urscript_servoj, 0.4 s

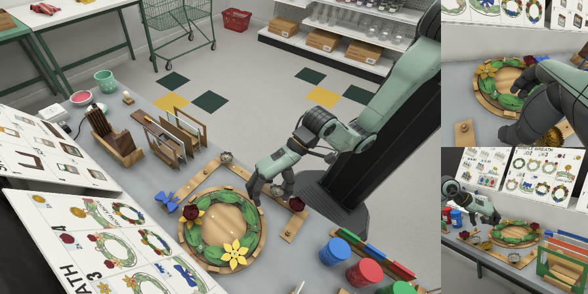R joints 3 10 122 3 -89 29, 621 23 87, 16 33 -93, 91 -41 1, 70, tips 19 12 148, 31 101 150, 8 101 150, -13 48 80. Torso joints 630. Camera 933 227 711, -34 -56 -76, -86 52 1
servoj([0.0537, 0.1674, 2.1297, 0.0595, -1.5557, 0.5131])
rq_move(100)
set_thumb([0.019, 0.012, 0.148])
set_index([0.031, 0.101, 0.150])
set_middle([0.008, 0.101, 0.150])
set_ring([-0.013, 0.048, 0.080])
set_torso([0.630])

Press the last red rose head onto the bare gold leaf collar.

servoj([-0.0457, -0.0102, 2.3263, -0.0019, -1.5854, 0.5793])
set_index([0.031, 0.100, 0.150])
set_middle([0.008, 0.100, 0.150])
set_ring([-0.013, 0.048, 0.079])
